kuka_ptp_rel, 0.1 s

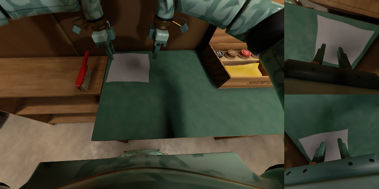R joints 110 20 -89 74 -118 108 -68, 612 -84 892, -1 11 -99, -100 3 1, 34. L joints 122 24 -109 75 -96 93 -73, 619 128 890, -1 -11 -99, 100 -4 -1, 34. Torso joints 184. Base. Head -3 60. Camera 205 -3 1198, 50 -2 -87, -5 -100 0

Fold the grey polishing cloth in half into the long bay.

R: PTP_REL {A1 -1.34, A2 -2.54, A3 -0.41, A4 -3.90, A5 -0.29, A6 -1.52, A7 -0.52}
L: PTP_REL {A1 -1.77, A2 -0.47, A3 -0.45, A4 -2.81, A5 -0.10, A6 -0.91, A7 -2.18}
